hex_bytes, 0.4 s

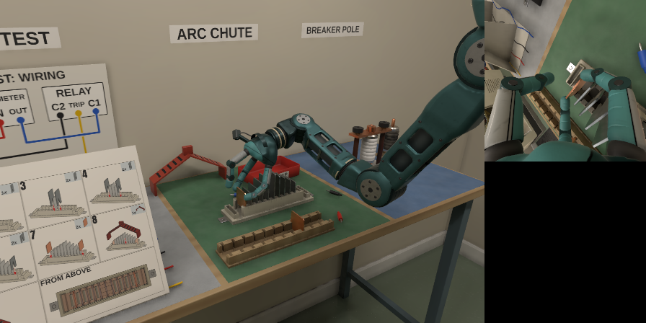R -15 416 833, -55 78 -31, 68 63 37, 51, tips 0 -29 150, 32 18 152, -30 17 152. Base. Camera 1361, 0 38 93, 100 1 0

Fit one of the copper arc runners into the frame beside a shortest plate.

80086487D800800800C1C800800800800800800800800800800800800
